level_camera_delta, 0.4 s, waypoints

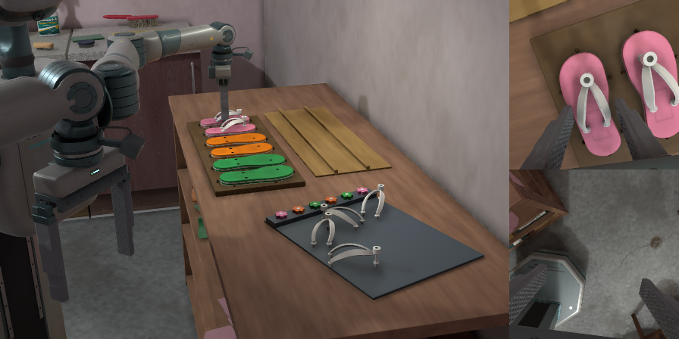R -242 502 867, 0 100 0, -49 0 -87, 128. L -117 702 2175, 0 100 0, 5 0 -100, 58. Base. Camera 753, -1 38 92, 100 3 0

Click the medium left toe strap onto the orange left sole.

R500500500500500500500 L512455462500499500500 B500500500
